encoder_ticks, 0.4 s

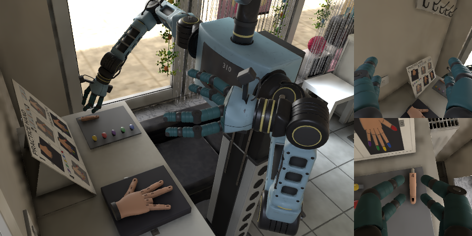R joints 88 101 -120 120 -133 40 -38, 406 -452 978, 49 -10 -87, -20 -98 0, 25, tips 19 -21 132, 19 20 131, -19 21 131, -19 -21 131. L joints 38 33 28 129 -86 90 -86, 411 229 1452, 61 -79 -10, -78 -62 11, 112, tips 19 66 131, 19 -66 131, -19 -66 131, -19 66 131. Torso joints 841. Base. Camera 695 618 1804, -44 -63 -63, -85 53 6
3046,3197,686,3416,532,2508,1612,25,19,-21,132,19,20,131,-19,21,131,-19,-21,131,2485,2427,2366,3518,1074,3078,1067,112,19,66,131,19,-66,131,-19,-66,131,-19,66,131,841,0,0,2048

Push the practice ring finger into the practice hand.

3028,3159,650,3384,474,2466,1677,25,19,-21,132,19,20,131,-19,21,132,-19,-21,131,2485,2427,2365,3518,1073,3077,1067,112,19,66,131,19,-66,131,-19,-66,131,-19,66,131,841,0,0,2048
